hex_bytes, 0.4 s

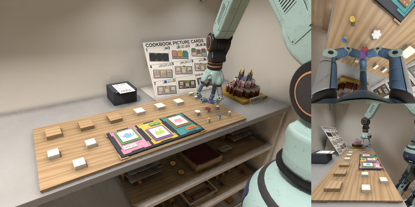R 241 390 825, 0 100 0, -51 0 86, 18, tips 0 -17 132, 14 8 132, -15 9 133. Base. Camera 460, 1 44 90, 100 -2 0

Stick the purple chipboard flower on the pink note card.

C8772E7FF800800800FA2800800800800800800800800800800800800
